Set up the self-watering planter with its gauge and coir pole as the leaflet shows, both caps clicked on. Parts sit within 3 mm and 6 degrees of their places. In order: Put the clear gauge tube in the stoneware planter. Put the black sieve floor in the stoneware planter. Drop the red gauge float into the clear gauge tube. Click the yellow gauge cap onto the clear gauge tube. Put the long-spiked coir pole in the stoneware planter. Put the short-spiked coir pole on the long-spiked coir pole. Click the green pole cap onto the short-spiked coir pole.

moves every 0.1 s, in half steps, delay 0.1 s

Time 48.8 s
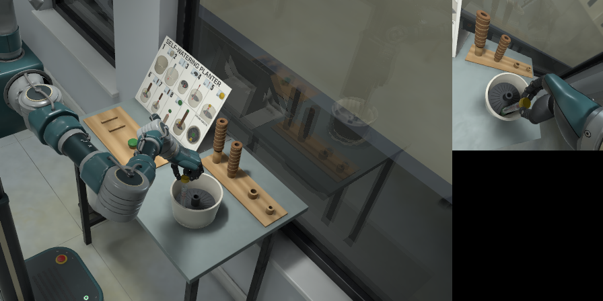C542 R504774517500600500597500524021t515528624i524564626m506566625r490543556l478542551e469702432

hold
hold
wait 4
R496514502
R495530504
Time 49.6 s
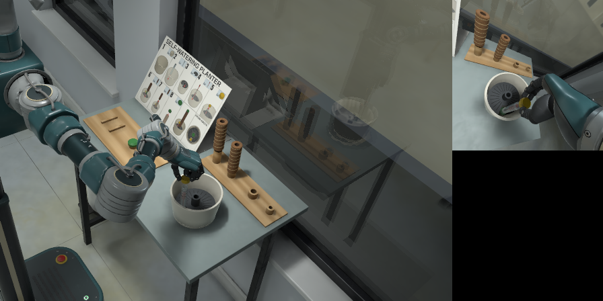C542 R504775517500600500597500524021t515528624i524564626m506566625r490543556l478542551e469702432

R496536502
R496530502
R497522501
R496518500
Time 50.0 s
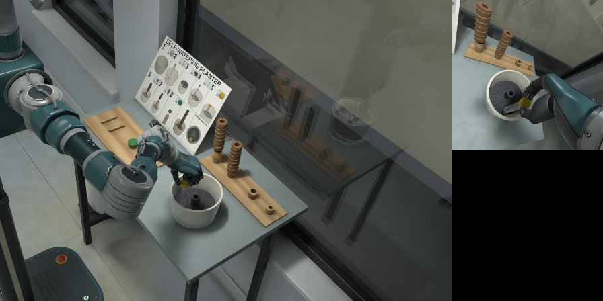C542 R504782518500600500597500524021t515528624i524564626m506566625r490543556l478542551e471702435

hold
hold
hold
hold
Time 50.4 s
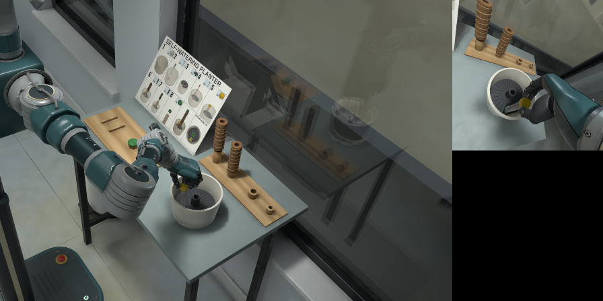C542 R504783517500600500597500524021t515528624i524564626m506566625r490543556l478542551e472702435

R497500501t501511497i499493498m500495499
R499502502t501518495i499490497m500492498r500500501
R497506501t502521493i498488496m500491496
R497510501t502522493i498487496m500490496r499500500
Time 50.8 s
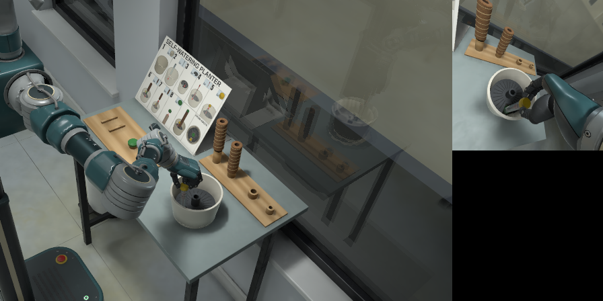C542 R504784518500600500597500524020t515529624i524563625m506565625r490543557l478542551e472702435

R496514500t502522493
R496516500t502525492i498486496m500489496
R497514498t503528490i498485495m500487495
Rt504531488i497484494m499486494
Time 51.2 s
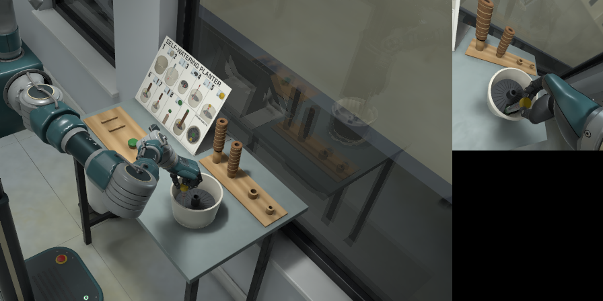C542 R504785518501600500597499524019t514529624i524562625m506565624r489543556l478542551e473703436

hold
hold
R499504497
R498498499
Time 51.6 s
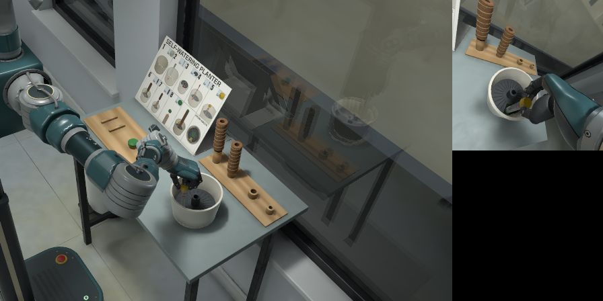C542 R504785518501600500597499524018t514530624i524562625m505564624r489543556l478542551e472703436

R498494499
R498490499
R497490501t505527490i497486495m501488496r500501499
Rt504522493i498489496m501491497
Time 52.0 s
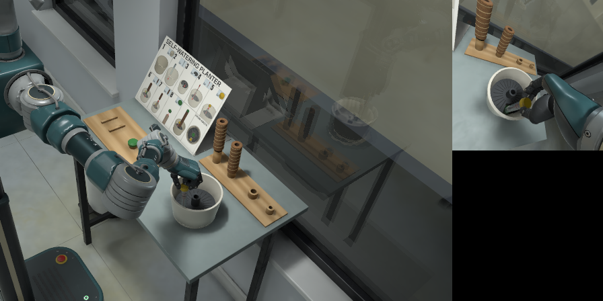C542 R504784518500600500597500524018t514530624i524562625m505564624r489543556l478542551e472703435

hold
R497498501i498488496
hold
hold
hold
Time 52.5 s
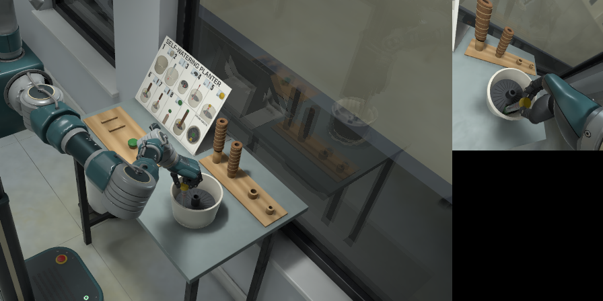C542 R504783518500600500597500524019t515529624i524563625m506564625r489543556l478542551e472702435

R497504501
R497508501
hold
hold
hold
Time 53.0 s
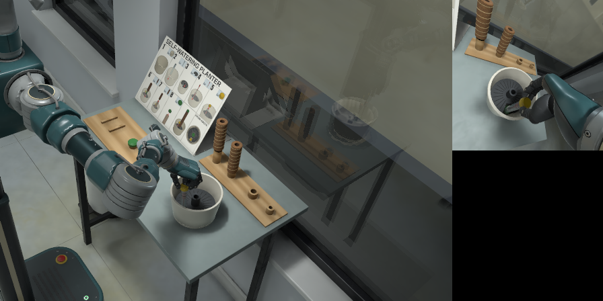C542 R504785518500600500597500524019t515529624i524563625m506564625r489543556l478542551e472703436

Rt501511497i499494498m500495498
Rt500501500i500499500m500499500
Rt500499500i500501500m500501500
Rt500499500i500502500m500502500
Rt500499500i500502500m500502500
Rt500498500i500503500m500503500
Rt500492500i499509500m500509500r500498503l500499503
Rt500487500i499514500m500513500r500499503
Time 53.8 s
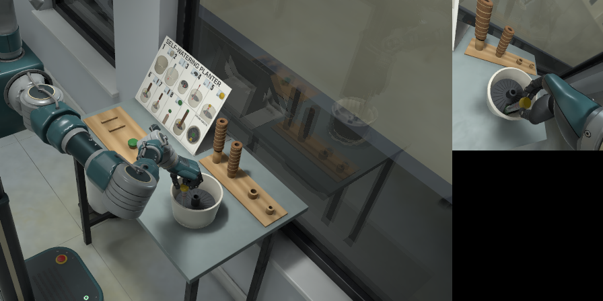C542 R504785518500600500597500524026t515526625i524566626m506568625r489543556l478542551e472703436

Rt500485499i500516499m500515500r500498506l501498506
Rm500509500
Rt500495500i500505500l500500503
Rr500500502l500500502
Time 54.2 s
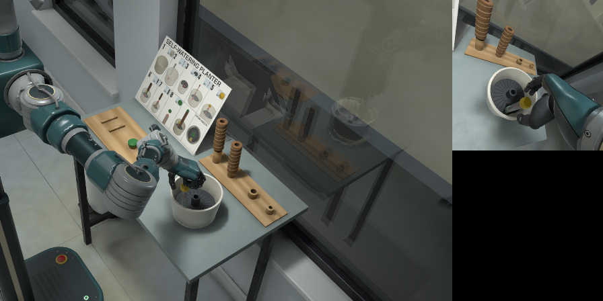C542 R504785518500600500597500524057t515511624i524583625m506583625r490541562l479539557e472703436

Rr500500502l500500502
hold
Rr500500502
Rl501500501
R497498501
Rr500499501
R497488501
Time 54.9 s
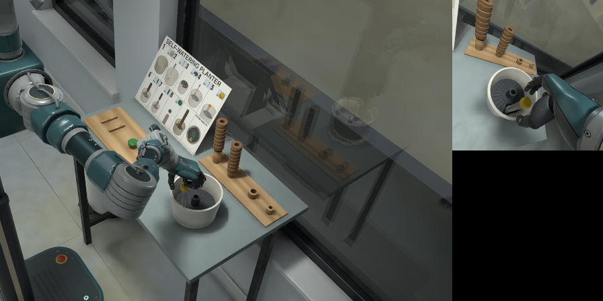C542 R504785518500600500597500524058t515510625i524583626m506583625r490541565l479539560e472703436

R497472501
R498456506
R502444516
R513444539500498500500
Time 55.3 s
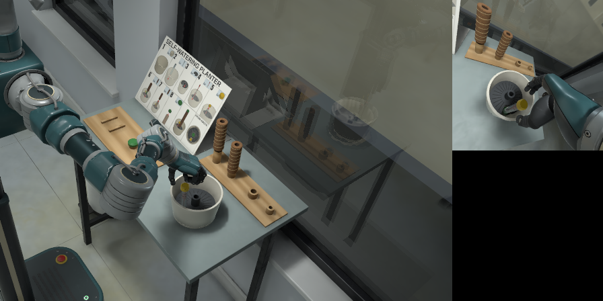C542 R505777519500600500597500524058t515510625i524583626m506583625r490540566l479539560e471702434

R524454570500492500500
R534468595500488500500
R539478606500486500500
R539482609500486500500
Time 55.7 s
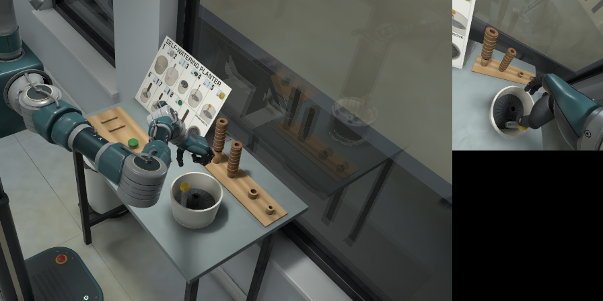C542 R511770536500600500595500531058t515510625i524583626m506583625r490540566l479539560e482700447

R536484607500486500500
R536486607501484498500
R537488605501484498500
R539490606501484498500
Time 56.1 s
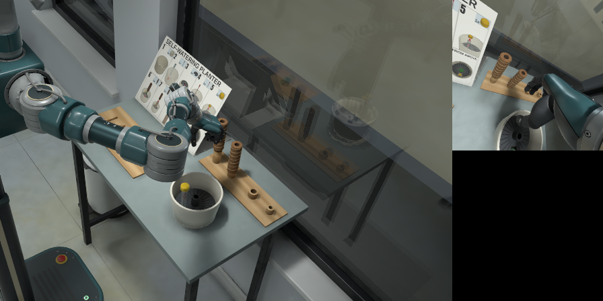C542 R521767560500600500591501542058t515510625i524583626m506583625r490540566l479539560e491699466

R538492608501486498500
R537494605501486498500
R537498602501488498500
R531502584501492498500
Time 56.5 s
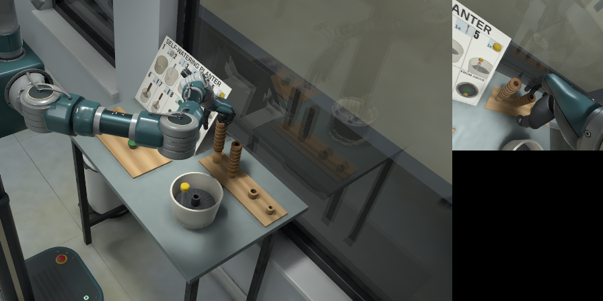C542 R528766579500600500587500550058t515510625i524583626m506583625r490540566l479539560e496700486

R520508558
R509508530
R503506514
hold
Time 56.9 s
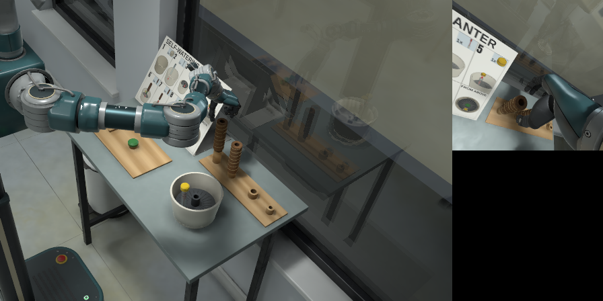C542 R532768588500600500586500551058t515510625i524583626m506583625r490540566l479539560e496702494

hold
hold
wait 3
R501510503t500505500i500495500m500495500
R503520502
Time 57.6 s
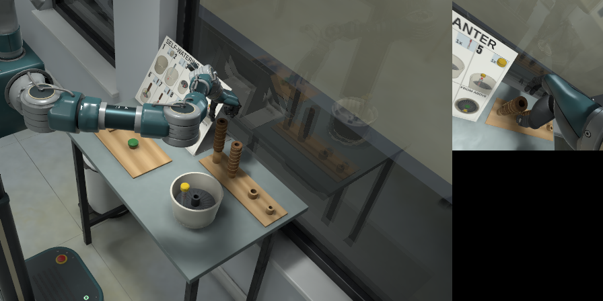C542 R532768588500600500586500551056t515511625i524583626m506583625r490540566l479539560e496702495

R502532504m500495500
R499536502t500504500i500495500m500495500
R497534501t500504500i500495500m500495500
R496528500t500504500i500494500m500495500
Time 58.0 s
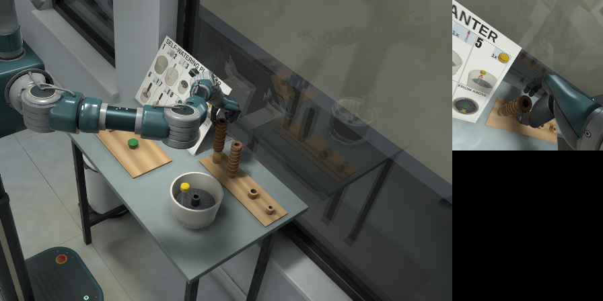C542 R533775589500600500586500551044t515517625i524576626m506576625r490540566l479539560e496706496

Rt500504500i500494500m500495500
R496504500t500505500i500494500m500495500
Rt500505500i500494500m500495500
Rt500500499i500494500m500498500
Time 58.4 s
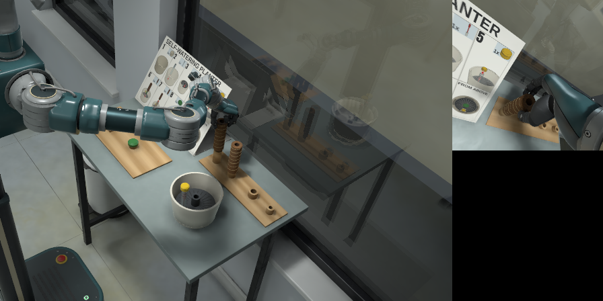C542 R533777589500600500586500551034t515520625i524569626m506570625r490540566l479539560e496707496

Rt500504499i500498499
Rr500500498l500500498
hold
Rr500500497l500500498
